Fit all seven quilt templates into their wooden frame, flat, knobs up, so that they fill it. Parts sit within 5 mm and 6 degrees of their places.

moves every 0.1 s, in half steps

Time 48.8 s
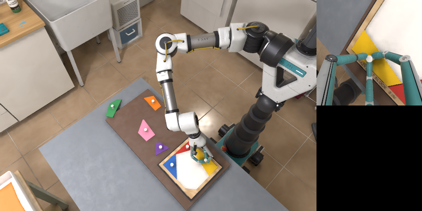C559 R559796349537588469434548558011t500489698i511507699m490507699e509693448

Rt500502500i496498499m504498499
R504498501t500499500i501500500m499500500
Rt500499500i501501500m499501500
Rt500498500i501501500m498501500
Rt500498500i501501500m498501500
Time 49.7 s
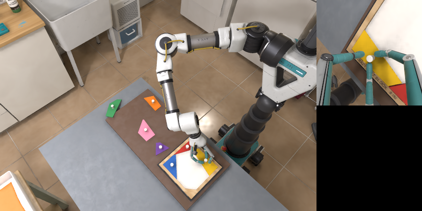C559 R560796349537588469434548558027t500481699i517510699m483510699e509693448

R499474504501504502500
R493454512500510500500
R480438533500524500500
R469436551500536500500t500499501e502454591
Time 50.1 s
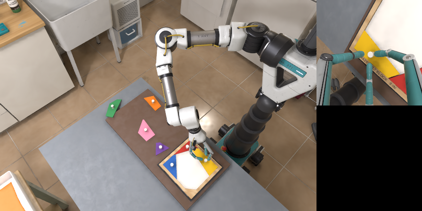C559 R557789353533588466440548564028t500480699i518510699m482511699e509689453

R462454563500544500500e507458602
R459476566500546500500
R459492566500548500500
R459496566500548500500
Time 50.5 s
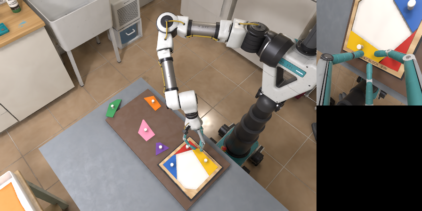C559 R548785364522588457460548578029t500479700i518510699m482511699e510683470

R459498566500548500500
R458496564500548500500
R458498564500548500500
R460498564500548500500
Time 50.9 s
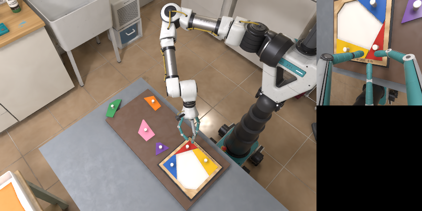C559 R540784375509587452484549586029t500479700i518510699m482511699e516683486

R460498564500548500500
R460498564500548500500
R458498564501548502500
R460498564501548502500
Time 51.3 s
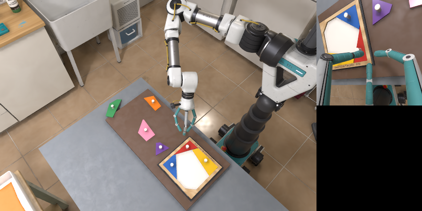C559 R531784386495587451510549586029t500479700i518510699m482511699e523685501

R460498562501548502500
R460498562498548501500
R457498560500548500500
R458498562501550502500
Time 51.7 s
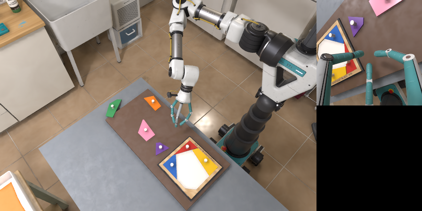C559 R522784398481587454534550579029t500479700i518510699m482511699e531686511

R460498562501550502500
R459498560501548502500
R459498560501548502500
R457498560501548502500e537506535
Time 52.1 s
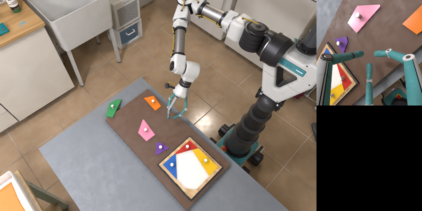C559 R514785409467586462556550566029t500479700i518510699m482511699e537686518

R457498560501548502500e534510532
R457496559501548502500
R457498559500550500500
R457498559500550500500
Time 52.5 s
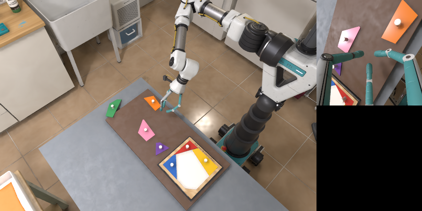C559 R505784421458586472573551546029t500479700i518510699m482511699e542687522

R457498559501548502500
R457498559501548502500
R455498559501548502500
R454504557501548502500
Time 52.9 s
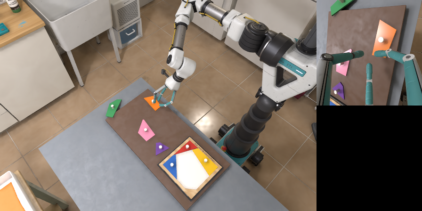C559 R496785432451586486583551523029t500479700i518510699m482511699e543688524

R457514552501546502500
R465522544501538502500
R478526531501526502500
R489522518501514502500
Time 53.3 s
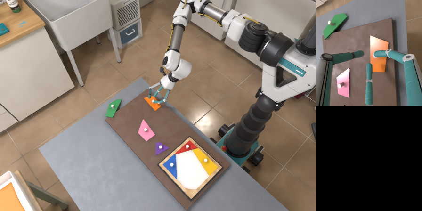C559 R490789440448586496585552505029t500479700i518510699m482511699e541687522

R498514507
hold
hold
hold
R504510499500502500500
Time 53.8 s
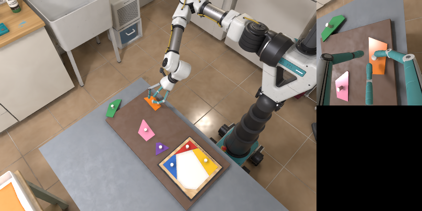C559 R490790441448585497585552504029t500479700i518510699m482511699e540687521

R504524499
R504532499
R504532499
R504524501502500499500
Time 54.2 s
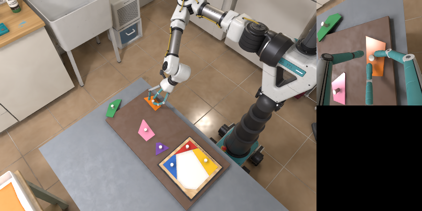C559 R490795441448585498585552504029t500479700i518510699m482511699e537687518

R504516499
R502506499
hold
hold
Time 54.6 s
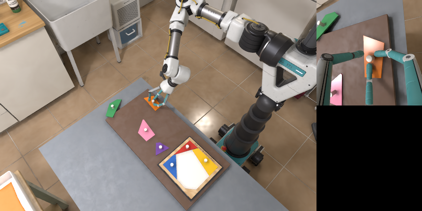C559 R490798441448586498586552504029t500479700i518510699m482511699e536687517

Rt500504500i499499501m502498500
Rt500506500i497498501m504497500
Rt500506500i496498500
Rt500506500i495497500m504498500
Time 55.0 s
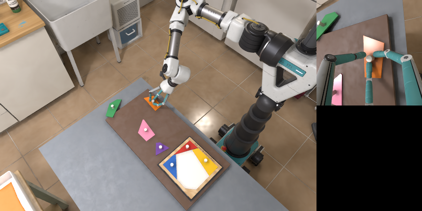C559 R490798441448586498586552504019t500485700i514508700m486508699e536687517

Rt500506500i495497500m504498500
Rt500506500i495497500m504498500
Rt500501500i499499500m504498500
Rt500504498i494497498m505497498
Rt500509496i489494495m510494496
Rt500511496i486493494m512493495
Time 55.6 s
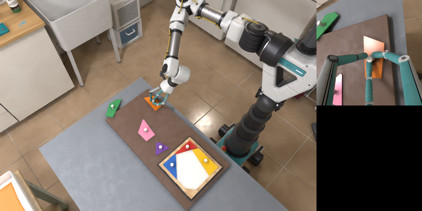C559 R490798441448586498586552504011t500490699i511506700m489506700e536687517

Rt500508497i489494496m509495496
R504490499m510495496
R504482499
R502468499i489494496m511494496
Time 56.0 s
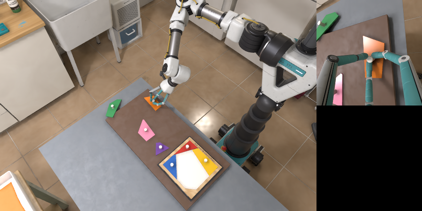C559 R490797441448586498586552504010t500491699i511506700m489507699e536687517

R502460499
R502462499
R504468499i488493495
R504480499m512493495
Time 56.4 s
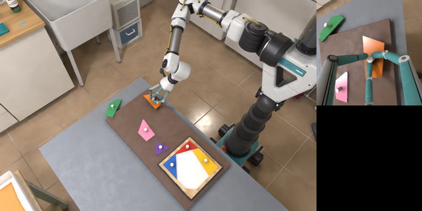C559 R490791441448586498586552504010t500491699i511506700m489507699e539687520

Rt500508497i487493495
hold
Rm513493495
hold
R504494499t500509497i486493494
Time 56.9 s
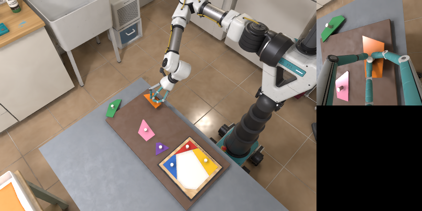C559 R490790441448586498586552504010t500491699i511506699m489506699e540687521

R506482492500496500500m514493494
R513468481500492500500m514492494
R528462452499478498500i485492494
R544464422499466498500
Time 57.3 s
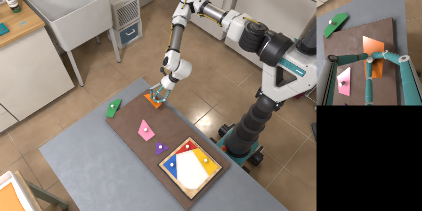C559 R492786437449586496585551508010t500491699i510506699m489506699e540686521

R552476401499456498500
R556488394501452498500
R556494394501452498500
R558496393501452498500
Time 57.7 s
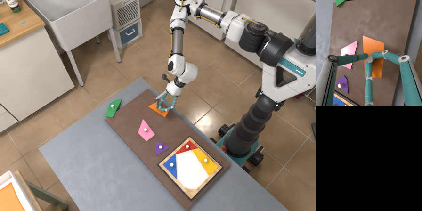C559 R501783419453587483581550532010t500491699i510506699m489506699e532685513

R558496393501452498500
R558498393501452498500e451494433
R556498392501452498500e452492429
R554498392501452498500e454490422
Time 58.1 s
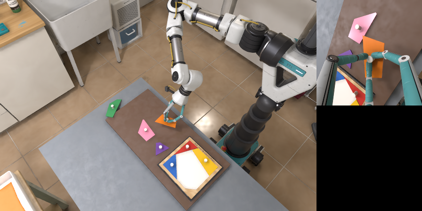C559 R510783399461588471569548554010t500491699i510506699m489506699e522684500

R556498392501452498500i485493494m515493494e457490417
R554496394501452498500e461488418
R556496392501452498500e465490410
R556496392501452498500e468490412
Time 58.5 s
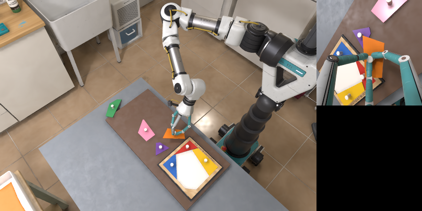C559 R520783379472589463551546573010t500491699i510506699m489506699e514682483

R555498390501452498500e471492408
R554504392502454499500e476494403
R549526404500458500500e482506409
R541546421500464500500e490520415
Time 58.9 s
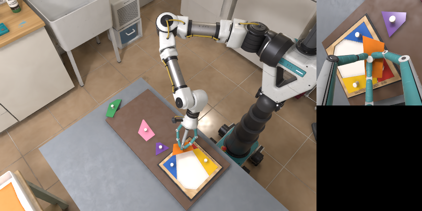C559 R530785360484589458529545585010t500491699i510506699m489506699e509681464

R527552450499476498500e494520445
R515538475e498516471
R508520493e500510494
R504508501e501510504
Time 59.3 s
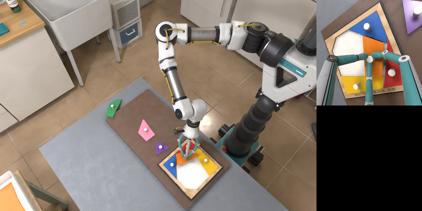C559 R533792353490590457520545587010t500491699i510506699m489506699e509684455

hold
hold
hold
R504504499
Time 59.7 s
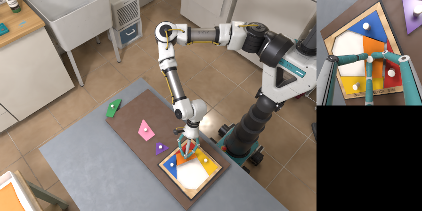C559 R533793354490589456520545587010t500491699i510506699m489506699e509685456

R504508499
R504512499
R502512499
R501508504
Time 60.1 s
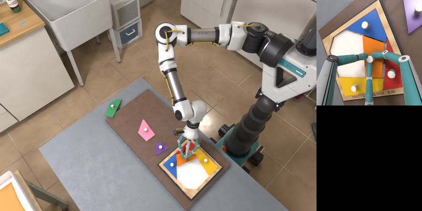C559 R533795353490589456520545587010t500491699i510506699m489506699e509686455

R500506508
R500504508
R502502506t500506498i488495495m512495495
Rt500502500i496498499m504498499
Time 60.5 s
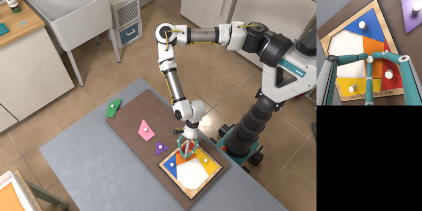C559 R533796355490589456520545587010t500491699i511506699m489507699e509687456

Rt500499500i501500500m499500500
Rt500499500i501501500m499500500
R502496499t500498500i501501500m499501500
Rt500498500i502501500m498501500
Rt500493500i504503500m495503500
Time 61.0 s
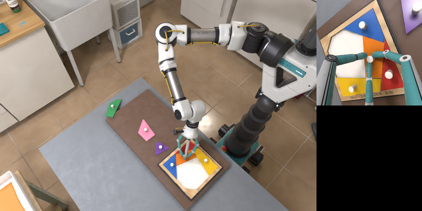C559 R533796355490589456520545587017t500487699i513508700m486508699e509687456

Rt500492500i505503500m494503500
R504498501m497502500
R504496501t500497500
R502484501
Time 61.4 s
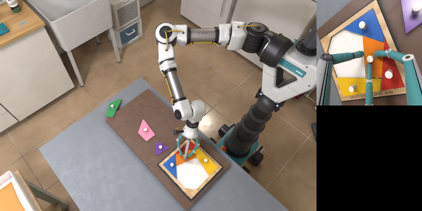C559 R533796355490589456520545587029t500480699i518510700m482511700e509686456

R497466505500502500500
R478446519500514500500e504474541
R454432536499526498500e508468569
R432444553499536498500e513474580
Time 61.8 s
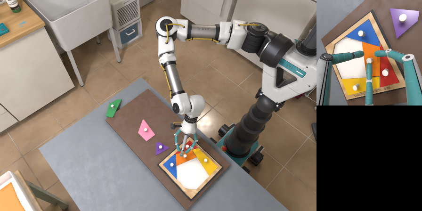C559 R527787359486589457529545584029t500479699i518510700m482511700e509683462

R422468562501542498500e514488581
R415488567501546498500e516498575
R413496565501548498500e516502568
R413496565501548498500e517502564
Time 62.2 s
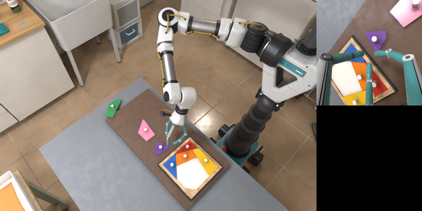C559 R511784371477590463552544573029t500479699i518510700m482511700e512681475

R415496565501546498500e516500560
R413498565499546498500
R413498567499546498500
R413496565499548498500
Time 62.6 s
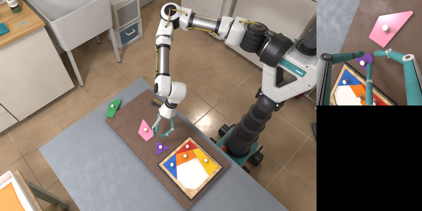C559 R495784383469590470571543556029t500479699i518510700m482511700e515682485

R413496565499548498500
R413498565499548498500
R413498565499546498500e511500524
R413496565499546498500e508494521
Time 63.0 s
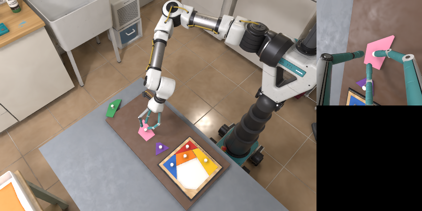C559 R479785395463591480585542533029t500479699i518510700m482511700e517682490

R411496566499546498500
R411496566499546498500
R413496565498548499500
R413496565498548499500
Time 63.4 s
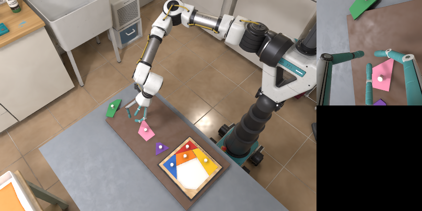C559 R463784408461591489591540507029t500479699i518510700m482511700e518682493

R411496566498548499500
R410496564498546499500
R410496564498546499500
R411498566498546499500e489500478
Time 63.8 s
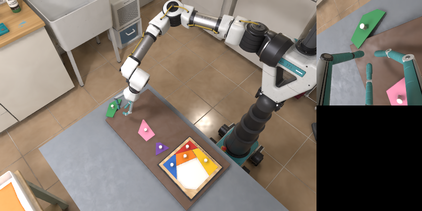C559 R446784420461592499590539480029t500479699i518510700m482511700e518683492

R411498566498546501500
R416512560498544501500
R427530555498540501500
R449538538498528501500
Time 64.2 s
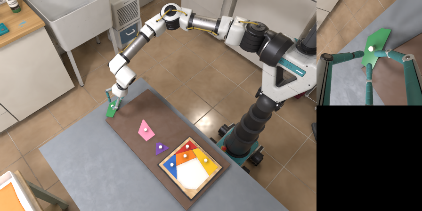C559 R432788431462592508582537457029t500479699i518510700m482511700e516684486

R473534521
R492520507501506502500
hold
hold
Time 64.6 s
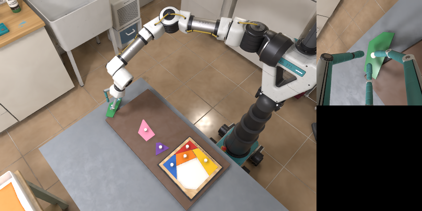C559 R429792433462592510580538454029t500479699i518510700m482511700e514686483

hold
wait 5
R501502504
R500510506
R500516506
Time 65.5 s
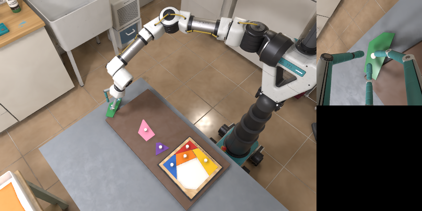C559 R429793434462592510580538454029t500479699i518510700m482511700e514686483

R502518501
R505522496
R509524495
R507520496
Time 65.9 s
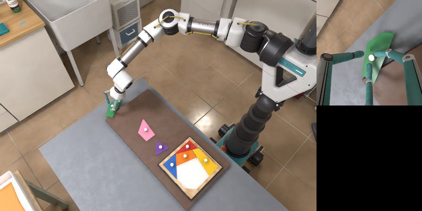C559 R429797433462592510580538454029t500479699i518510700m482511700e514688481

R508514498
R506506498
hold
hold
